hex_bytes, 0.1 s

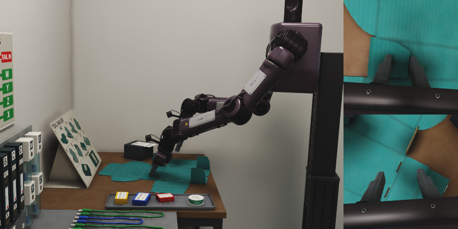R 31 481 2000, -31 95 2, -35 -14 93, 55. L -71 563 1847, -40 88 26, 16 -21 96, 30. Base. Camera 589, 0 16 99, 100 -3 0

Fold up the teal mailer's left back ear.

7877BF7CD8197B46EA71583D7FB77E843802821B91800800800
